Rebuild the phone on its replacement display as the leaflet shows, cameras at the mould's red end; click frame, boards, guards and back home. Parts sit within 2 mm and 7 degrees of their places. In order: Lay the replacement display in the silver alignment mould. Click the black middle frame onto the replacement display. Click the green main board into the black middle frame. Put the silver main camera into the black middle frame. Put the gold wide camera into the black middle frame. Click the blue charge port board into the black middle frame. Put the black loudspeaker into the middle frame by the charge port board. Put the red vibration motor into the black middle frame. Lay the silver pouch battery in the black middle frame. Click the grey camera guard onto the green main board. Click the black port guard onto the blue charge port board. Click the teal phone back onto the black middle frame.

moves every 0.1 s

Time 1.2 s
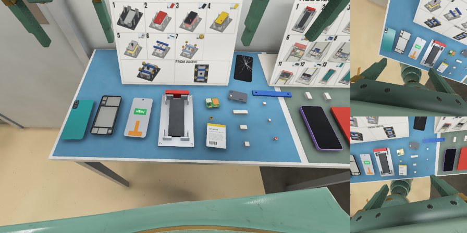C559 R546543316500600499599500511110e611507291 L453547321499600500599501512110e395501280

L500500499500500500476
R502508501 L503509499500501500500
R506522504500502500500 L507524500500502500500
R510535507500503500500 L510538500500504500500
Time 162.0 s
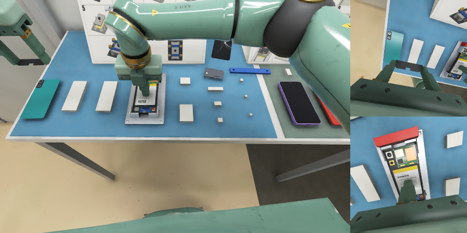C559 R477598328500600499600500500000e548534313 L410567330500600500600500503067e379508265

hold
R499501501500500500500
R496501501
R496501498
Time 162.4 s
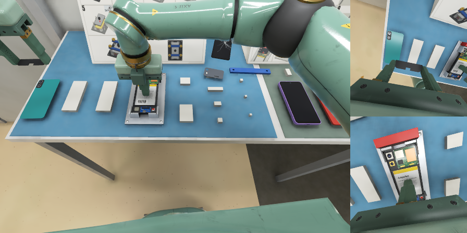C559 R477598329500600499600500500000e547534312 L410567330500600500600500503067e379508265

R499500494
R503500495
R505500498
R503501501
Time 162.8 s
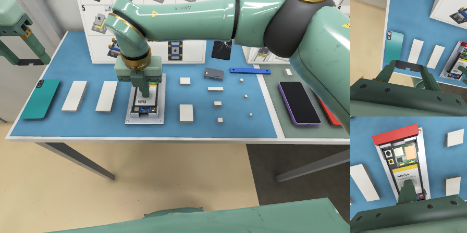C559 R477598327500600499600500500000e548534313 L410567330500600500600500503067e379508265

R500501502
R499501502
hold
hold
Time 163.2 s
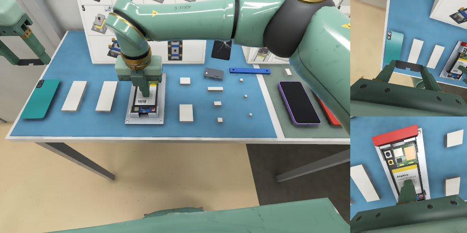C559 R477598328500600499600500500000e548534313 L410567331500600500600500503067e379508265

R506489504500501500500
R514478508500502500540
R529481514500504500540
R541493519500505500540e536498502
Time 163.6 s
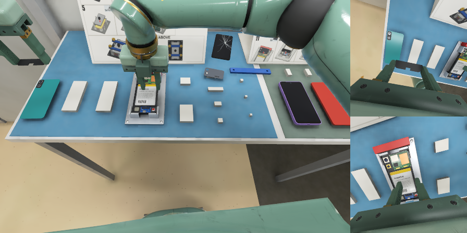C559 R484592331500600499600500497040e554530313 L410567330500600500600500503067e379508265

R547499522500506500540
R547500522500506500524
R547499522500506500500
R547499522500506500500
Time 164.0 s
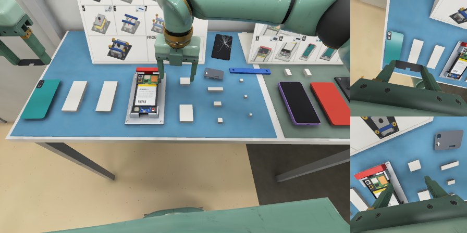C559 R503592341499600499599501488082e571530313 L410568331500600500600500503067e379509265

R547499522500506499500
R547500522500506499500
R546500521500506499500
R544502520500506500500
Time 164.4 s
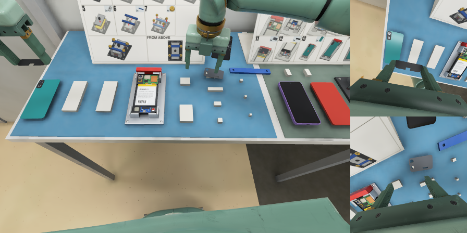C559 R523592351500600499598500479082e583529310 L410568331500600500600500503067e379509265

R532510515500505500500
R518517508
R507513503
hold
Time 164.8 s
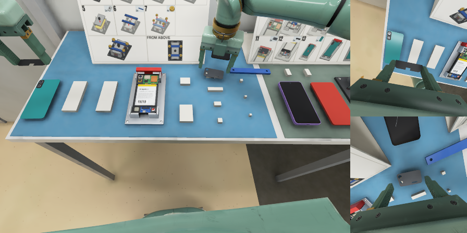C559 R533597355500600499597500475082e588532309 L410568331500600500600500503067e379509265

hold
hold
hold
hold
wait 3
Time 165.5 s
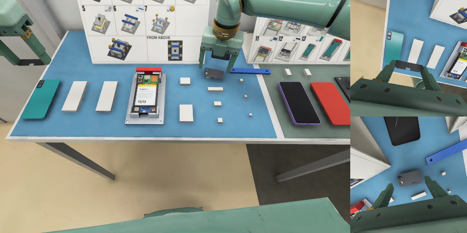C559 R533597355500600499597500475082e588532309 L410568331500600500600500503067e379509265

R499505495500501500500
R499511491
R500512492500501500500
R501510496e502509499
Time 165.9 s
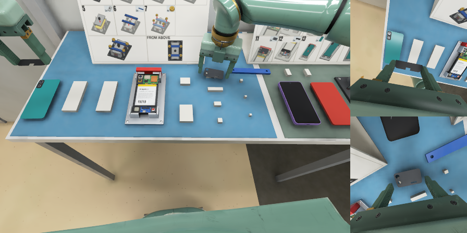C559 R532601353500600499596500474082e589534309 L410568331500600500600500503067e379509265

R500506498e500508500
R500502499
hold
hold
R500499499500500500497
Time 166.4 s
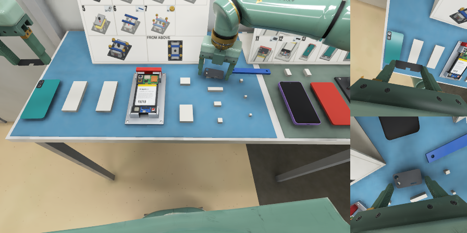C559 R533603353500600499596500474082e589536308 L410568331500600500600500503067e379509265

hold
hold
R500500500500500500497
hold
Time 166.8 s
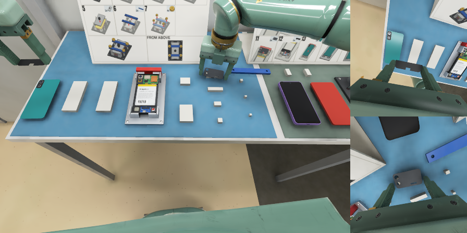C559 R532603353500600499596500474076e589536308 L410568331500600500600500503067e379509265

R500500499500500500497
R500499499
R500499500500500500497
R500499500
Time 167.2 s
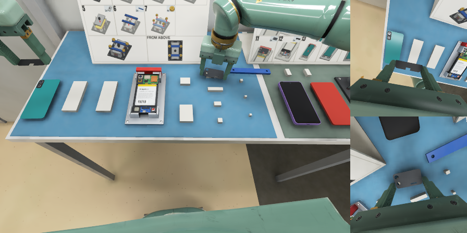C559 R532603353500600499596500474070e589536308 L410568331500600500600500503067e379509265

R500499499500500500497
hold
R500500500500500500497
R500500500
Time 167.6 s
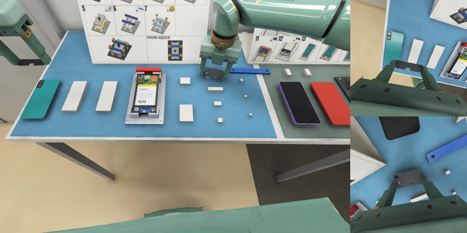C559 R532603353500600499596500474068e589536308 L410568331500600500600500503067e379509265

hold
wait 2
R501488499500500500495
R498477499
R487473497500498500500
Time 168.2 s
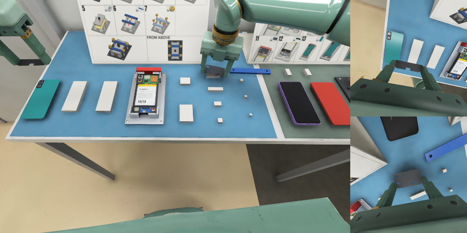C559 R532598353500600499596500474068e589533308 L410568331500600500600500503067e379509265

R473478494500496500500
R460486492500494500500
R452495490500494500500
R449499489501493500500
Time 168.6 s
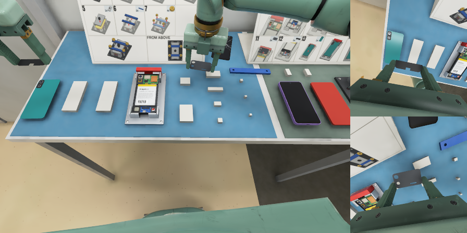C559 R517592350500600498598499481068e578530312 L410568331499600500600501503067e379509265

R449500489501493500500
R449499490500493501500
R449499490500493501500
R449499490501493501500
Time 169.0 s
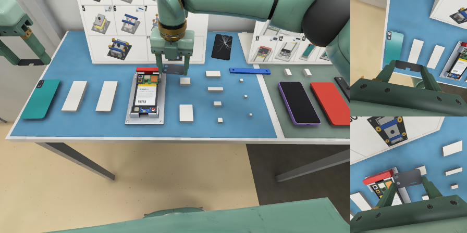C559 R495592345500600498600500491067e560530314 L410568331499600500600501503067e379509265

R450500489501493501500
R460505491501494500500
R472509494501496500500
R485507497500498501500
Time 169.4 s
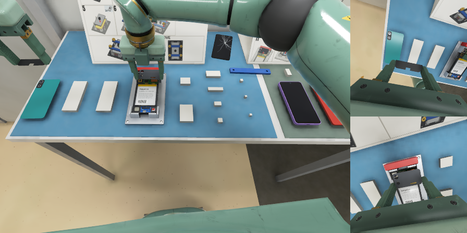C559 R478594341501600499600499500067e543531312 L410568331500600500600500503067e379509265

hold
hold
hold
hold
hold
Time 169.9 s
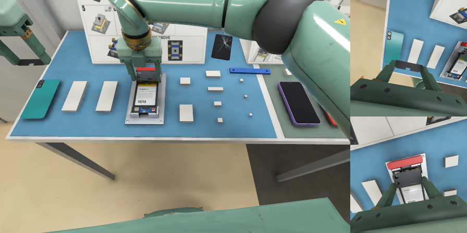C559 R476595341500600499600500501067e542532311 L410568331500600500600500503067e379509265

R501505500e500507500
R501510499
R501508499500499500500
R501503499500499500514
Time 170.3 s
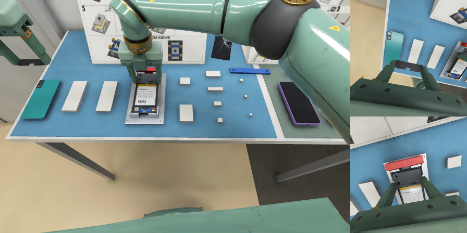C559 R477598341500600499600500501067e543534311 L410568331500600500600500503067e379509265

R501500500500500500504
hold
hold
hold
hold
